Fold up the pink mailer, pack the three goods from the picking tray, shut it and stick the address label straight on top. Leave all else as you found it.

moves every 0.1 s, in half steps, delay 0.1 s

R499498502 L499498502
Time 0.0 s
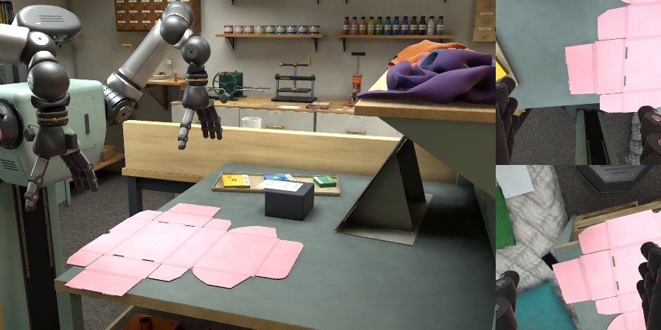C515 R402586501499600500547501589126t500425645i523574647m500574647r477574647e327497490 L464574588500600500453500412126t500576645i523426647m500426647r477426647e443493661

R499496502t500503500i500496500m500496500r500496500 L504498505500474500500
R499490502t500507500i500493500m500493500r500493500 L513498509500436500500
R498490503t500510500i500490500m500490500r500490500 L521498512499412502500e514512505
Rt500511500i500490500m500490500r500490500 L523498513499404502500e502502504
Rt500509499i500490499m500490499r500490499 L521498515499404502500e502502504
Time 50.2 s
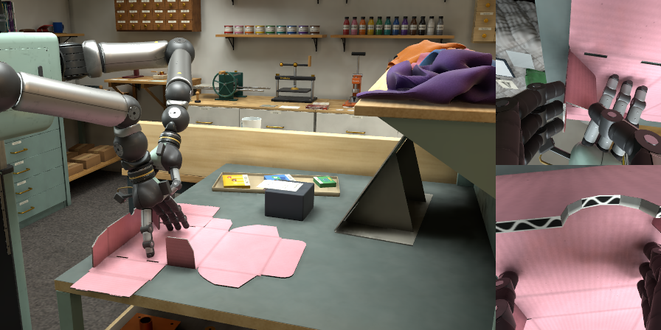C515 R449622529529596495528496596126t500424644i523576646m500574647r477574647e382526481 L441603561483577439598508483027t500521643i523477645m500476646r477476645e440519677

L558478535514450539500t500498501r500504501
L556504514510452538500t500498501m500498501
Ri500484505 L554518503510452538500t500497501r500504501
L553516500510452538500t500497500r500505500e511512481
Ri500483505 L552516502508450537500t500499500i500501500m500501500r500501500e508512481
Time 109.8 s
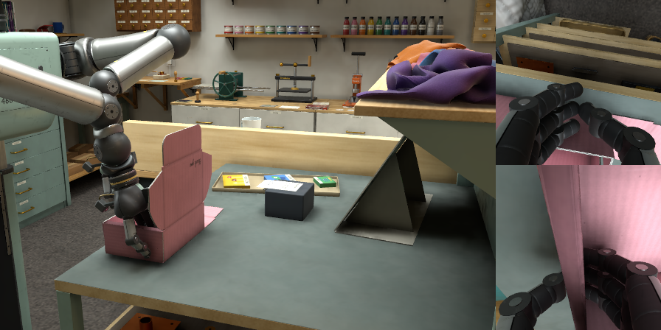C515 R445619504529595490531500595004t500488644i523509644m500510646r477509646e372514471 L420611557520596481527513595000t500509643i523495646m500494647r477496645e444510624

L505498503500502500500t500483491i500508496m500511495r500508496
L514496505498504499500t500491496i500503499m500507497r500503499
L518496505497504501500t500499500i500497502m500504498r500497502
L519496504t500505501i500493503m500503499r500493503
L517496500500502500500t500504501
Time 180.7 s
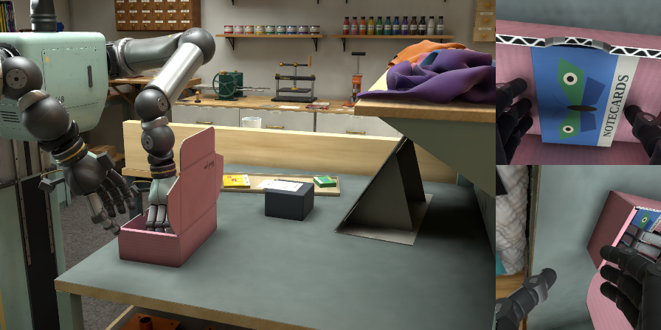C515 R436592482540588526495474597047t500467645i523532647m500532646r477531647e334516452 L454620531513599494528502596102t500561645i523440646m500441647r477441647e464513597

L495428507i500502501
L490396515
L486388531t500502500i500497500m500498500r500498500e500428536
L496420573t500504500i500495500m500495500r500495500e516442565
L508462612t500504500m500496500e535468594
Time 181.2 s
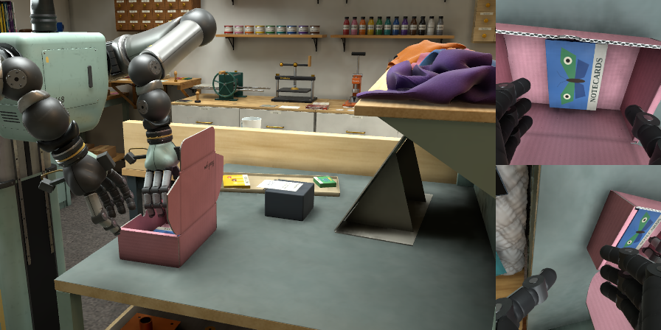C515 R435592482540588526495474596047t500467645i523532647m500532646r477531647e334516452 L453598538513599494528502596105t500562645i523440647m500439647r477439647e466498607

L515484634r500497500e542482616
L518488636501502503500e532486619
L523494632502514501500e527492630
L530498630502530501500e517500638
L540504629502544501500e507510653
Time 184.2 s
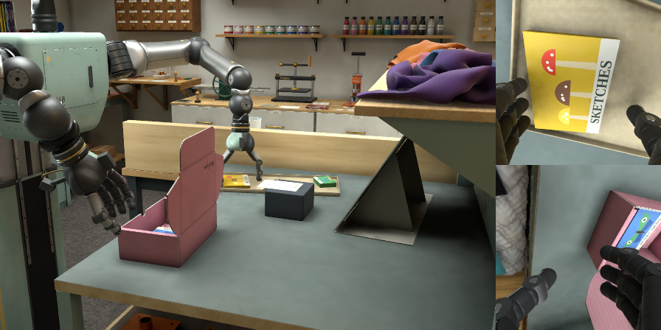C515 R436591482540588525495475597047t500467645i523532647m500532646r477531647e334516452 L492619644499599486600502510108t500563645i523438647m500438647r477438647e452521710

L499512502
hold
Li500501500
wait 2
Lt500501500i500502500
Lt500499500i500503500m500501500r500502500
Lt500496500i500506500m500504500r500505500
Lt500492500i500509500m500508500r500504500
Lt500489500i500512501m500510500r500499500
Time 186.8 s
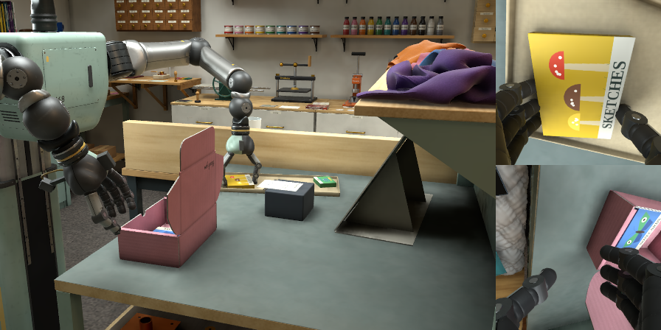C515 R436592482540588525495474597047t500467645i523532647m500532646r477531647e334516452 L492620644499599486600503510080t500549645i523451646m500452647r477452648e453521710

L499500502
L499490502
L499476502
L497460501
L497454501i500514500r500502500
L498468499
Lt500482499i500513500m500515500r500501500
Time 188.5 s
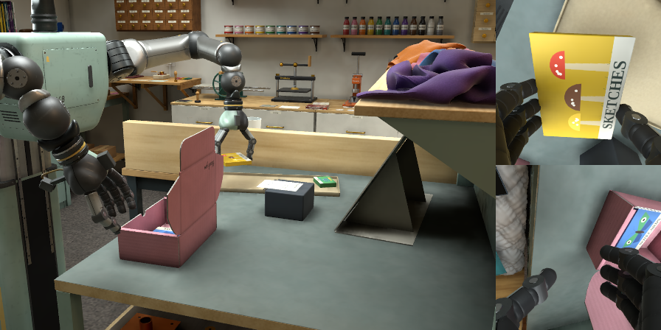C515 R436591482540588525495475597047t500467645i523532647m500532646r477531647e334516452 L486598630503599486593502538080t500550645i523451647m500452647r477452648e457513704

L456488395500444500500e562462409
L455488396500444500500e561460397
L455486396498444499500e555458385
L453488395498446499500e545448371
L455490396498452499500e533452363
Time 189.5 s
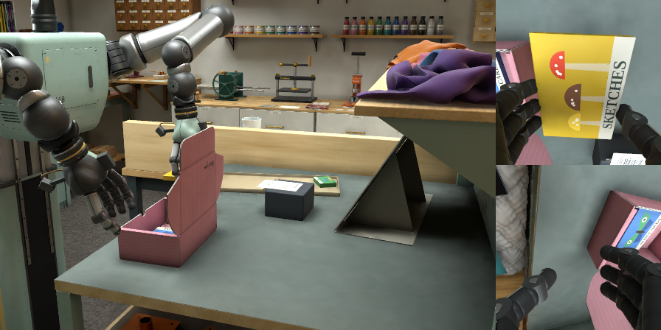C515 R436592482540588525495474597047t500467645i523532647m500532646r477531647e334517452 L459595572512599494533501594080t500550645i523451647m500452647r477452648e473492636

L485504405e483506401
L497508408497498501500e483514415
L502506409
L501506413
L502506416
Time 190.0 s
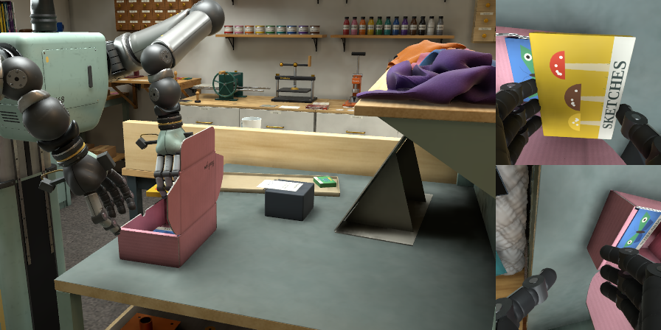C515 R436592482540588525495475597047t500467645i523532647m500532646r477531647e334516452 L456596546512599495528502596080t500550645i523451647m500452647r477452648e468495612

L502508426
L502508441
L501504467
hold
hold
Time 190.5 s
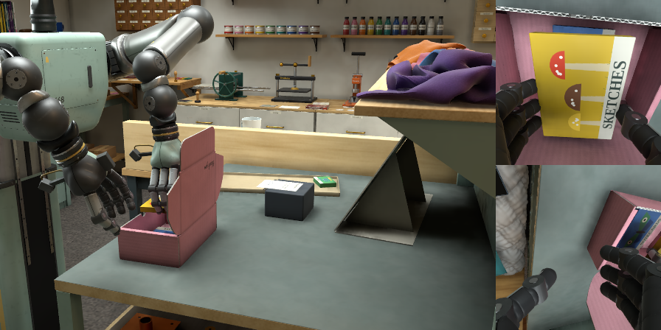C515 R436592482540588526495474597047t500467645i523532647m500532646r477531647e334516452 L457599530512599494528502596080t500550645i523451647m500452647r477452648e463499601

L499496504
hold
hold
hold
L499498504
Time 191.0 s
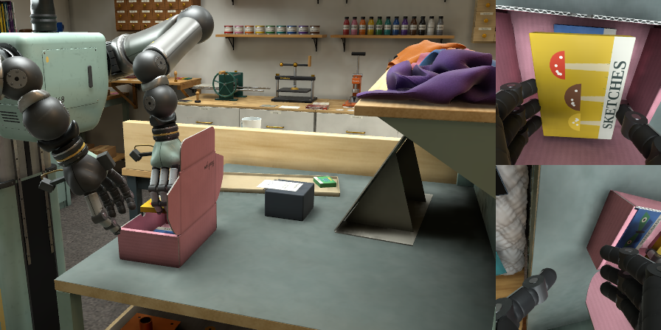C515 R436592482540588526495474597047t500467645i523532647m500532646r477531647e334516452 L457598530513599494528502596080t500550645i523451647m500452647r477452648e463499601

hold
hold
hold
L498516503500504500500e497504493
L495538504500508500500
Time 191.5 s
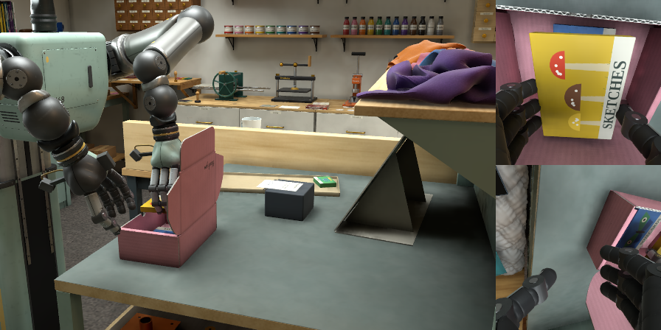C515 R436592482540588526495474597047t500467645i523532647m500532646r477531647e334516452 L457599530513599494528502596080t500550645i523451647m500452647r477452648e463499601

L497550505500508500500
L498554503
L501550503
L499542502
L498530503
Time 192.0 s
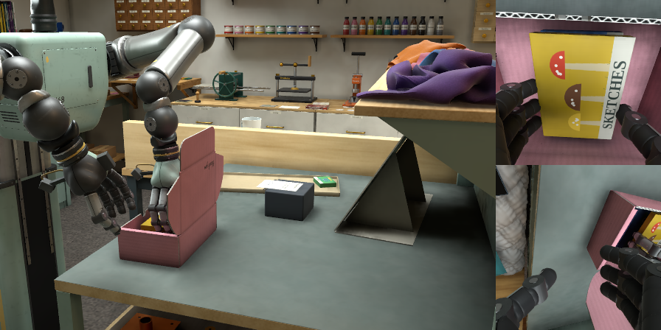C515 R436592482540588526495474597047t500467645i523532647m500532646r477531647e334516452 L456613530512599494532502595080t500550645i523451647m500452647r477452648e464507599

L499524504
L501512503
Lt500487500i500509500m500511500r500501500
Lt500496500i500503500m500504500r500501500
Lt500501500i500499500m500499500r500499500
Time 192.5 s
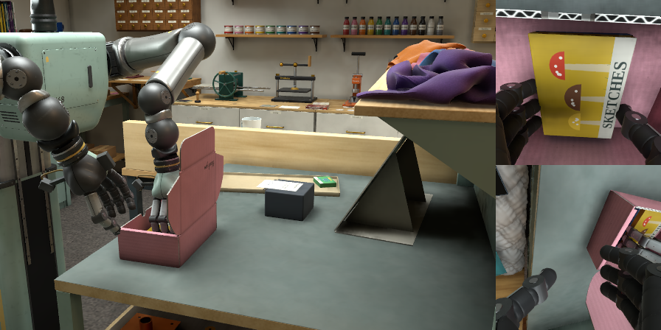C515 R436592482540588526495474597047t500467645i523532647m500532646r477531647e334516452 L456617530512599493532503595081t500550645i523451647m500452647r477452648e465510598

L498498503501500498500
Li500499500m500499500r500498500
Lt500501500i500499500m500499500r500498500
Lt500503500i500497500m500497500r500496500
Lt500508500i500493500m500493500r500492500
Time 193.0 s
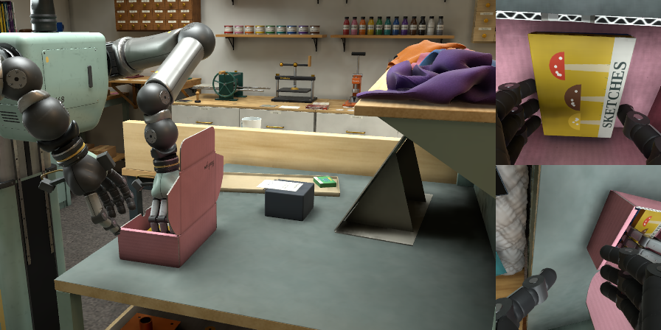C515 R436592482540588526495474597047t500467645i523532647m500532646r477531647e334516452 L456617530513599494532502595085t500552645i523449646m500450647r477449648e464509598

Li500494500m500494500r500493499
Lt500505500i500497500
Lt500502500r500499499
hold
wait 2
L498470503
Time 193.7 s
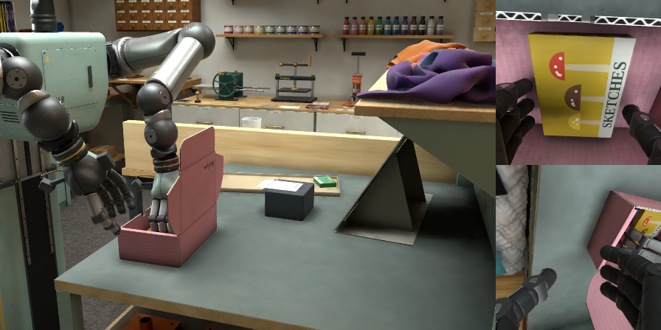C515 R436592482540588526495474597047t500467645i523532647m500532646r477531647e334516452 L456617530513599494532502595097t500558645i523444647m500444647r477443647e464509598

L497438505e497458512
L490412515e495440521
L485404533t500497500i500502500m500501500r500501500e501438537
L490428575t500494500i500505500m500504500r500504500e522452571
L500464616i500505500e537470598
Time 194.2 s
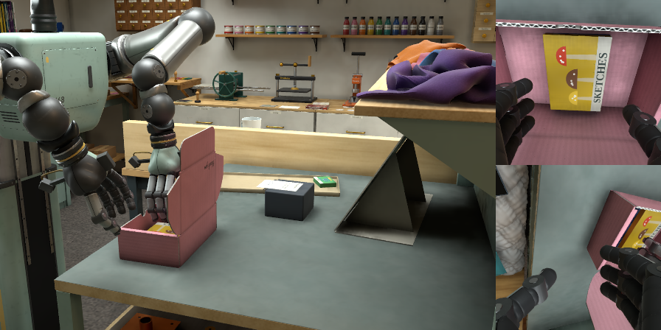C515 R436592482540588526495474596047t500467645i523532647m500532646r477531647e334516452 L454598535513599493533502595096t500557645i523444647m500444647r477444647e466496608

L507484638i500505500m500504500r500504500e538480614
L510488640501498503500m500503500r500504500e531484618
L522492634501494503500e524492623
L538494628502490501500t500502500m500500499r500499500e516500625
L551498627502486501500t500496500i500503500m500503500r500502500e506504633
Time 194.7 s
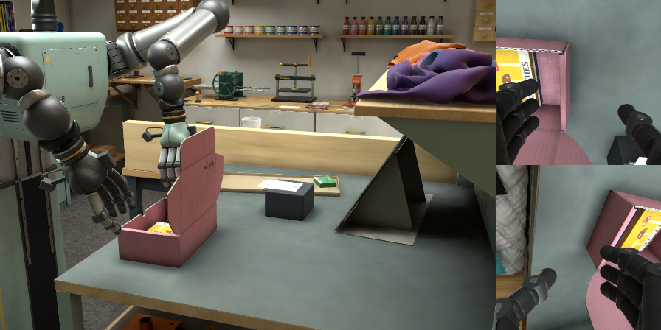C515 R436591482540588526495474597047t500467645i523532647m500532646r477531647e334516452 L459594570513599493530503595087t500553645i523450646m500449647r477449647e474492642

L560500621502484501500t500500499i500501500m500501500r500501500
L574502611502484501500t500498500m500502500r500501500
L587504599500484500500i500499500m500499500
L600506588501484498500e484522584
L608508579501484498500m500499500e484518562
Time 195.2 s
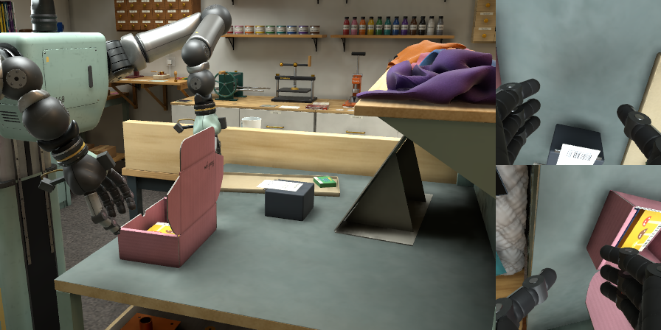C515 R436591482540588526495474597047t500467645i523532647m500532646r477531647e334517452 L479595599513599495516503599084t500552645i523451646m500450647r477450647e471497673

L613508573501482498500
L613508573500482500500
L613506573500484500500
L613506575501484498500e500510507
L613506573501484498500
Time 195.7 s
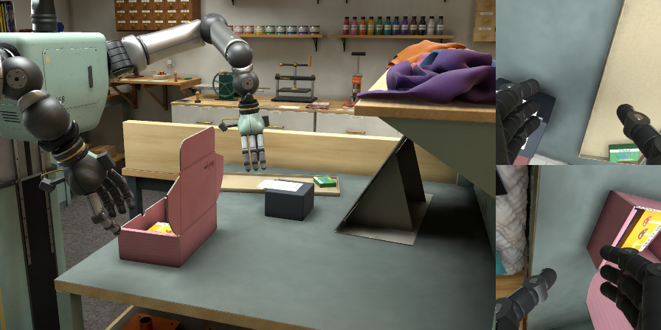C515 R436592482540588525495474597047t500467645i523532647m500532646r477531647e334516452 L511597619513599497500503600084t500552645i523451646m500450647r477450647e469502683

L612506570501484498500
L611506571501484498500
L611506571501484498500e521526466
L606508568501486498500
L596510561501488498500
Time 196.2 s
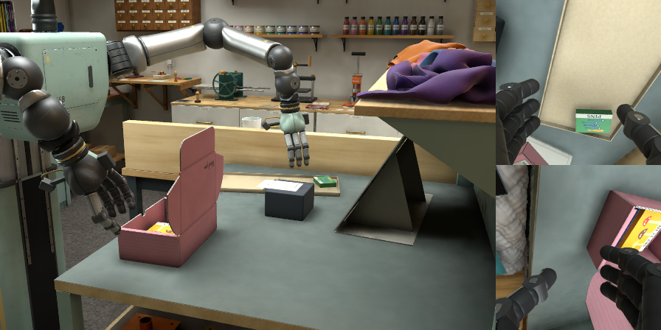C515 R436592482540588525495475597047t500467645i523532647m500532646r477531647e334517452 L542600638513599499485502599084t500552645i523451646m500450647r477450647e473508675

L581510551501492496500
L563512539e524542441
L533508523
L509504508
L499498502
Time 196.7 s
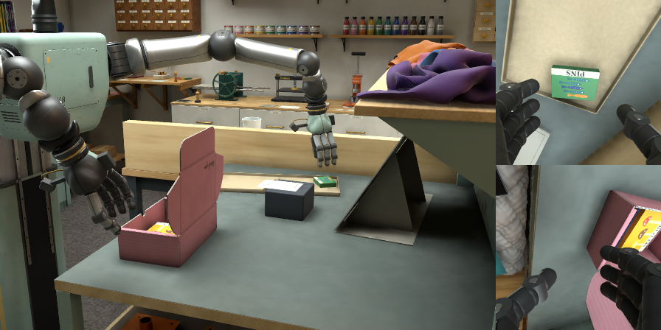C515 R436592482540588525495474597047t500467645i523532647m500532646r477531647e334517452 L559603648514599500481502598084t500552645i523451646m500450647r477450647e478515665

hold
L497498501500500500500
L498498499
L499512497
L502536497
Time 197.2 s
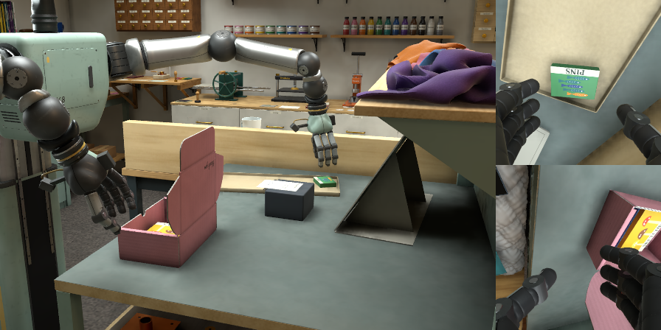C515 R436592482540588525495474597047t500467645i523532647m500532646r477531647e334517452 L559603648514599500481502598084t500552645i523451646m500450647r477450647e478515664

L503552495
L506554492
L503548495
L501534498
L497524501
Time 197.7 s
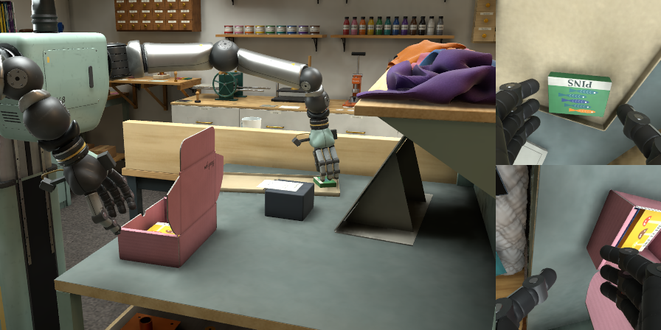C515 R436592482540588525495474597047t500467645i523532647m500532646r477531647e334517452 L561616646513599500481502598084t500552645i523451646m500450647r477450647e479524659

L494522501
L496516502
hold
hold
hold
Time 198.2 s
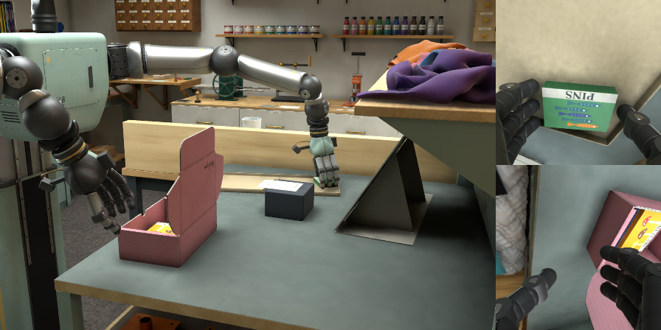C515 R436592482540588525495474597047t500467645i523532647m500532646r477531647e334517452 L561620646514599500481503598084t500552645i523451646m500450647r477450647e480526659

Lt500498500i500502501m500502500r500501500
Lt500495499i500506500m500505500r500505499
Lt500495500r500508500
Lm500505500r500505500
Li500506500m500505500r500505500
Lt500498500m500505500r500504500
Li500506501
Li500502501m500501500r500501500
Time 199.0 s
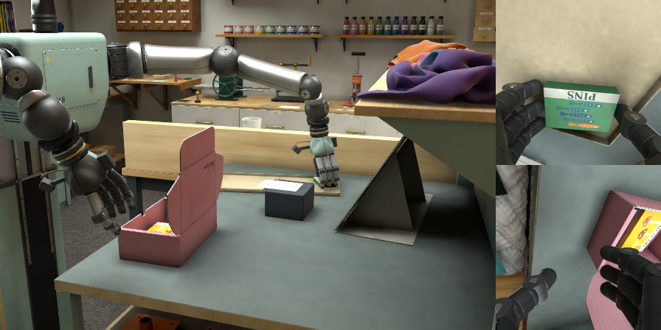C515 R436592482540588525495474597047t500467645i523532647m500532646r477531647e334517452 L561620646514599500481503598073t500548645i523455646m500457647r477457647e480526659

Lt500490500i500505501m500505500r500505500
Lt500482498i500509499m500509499r500509499
Lt500480497i500511499m500510499r500510499
L498502503t500480497i500512499m500513499r500513499
L496500502m500514499r500514499
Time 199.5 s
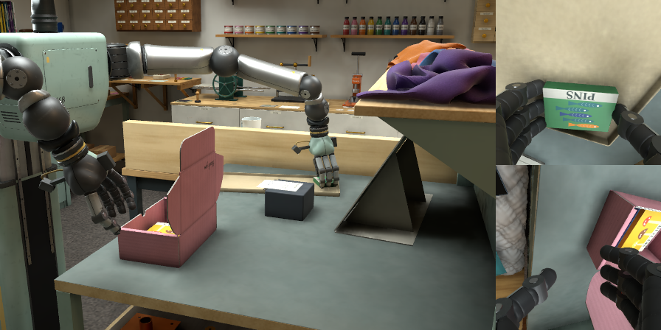C515 R436592482540588526495474597047t500467645i523532647m500532646r477531647e334517452 L561620646514599500481503598069t500544645i523457646m500458646r477457646e480526659

L496488502t500484498i500510500m500513499r500513499
L498476503t500486499i500508500m500511499r500511499
L497460501t500487499i500507500m500510499r500510499
L494454501t500487499i500506500m500509499r500509499
L496468499t500487499i500505500
